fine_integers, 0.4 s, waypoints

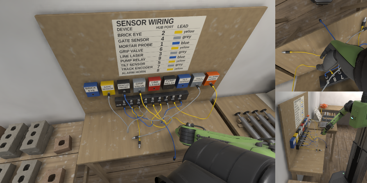R 248 -495 959, 22 -92 -32, 25 37 -89, 15, tips 15 25 125, 15 68 126, 6 43 74, -10 41 66. Base. Head -34 46. Camera 117 -46 1625, 58 -39 -72, -56 -83 0
24759,-49540,95886,1251,23165,-15943,1481,1523,2548,12481,1465,6764,12564,616,4292,7358,-997,4055,6603,0,0,0,-5988,8001

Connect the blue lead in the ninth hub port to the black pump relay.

19664,-42141,89826,3905,25015,-10751,1449,1509,2561,12481,1439,6706,12556,607,4308,7386,-992,4042,6525,2,0,0,-5987,8000
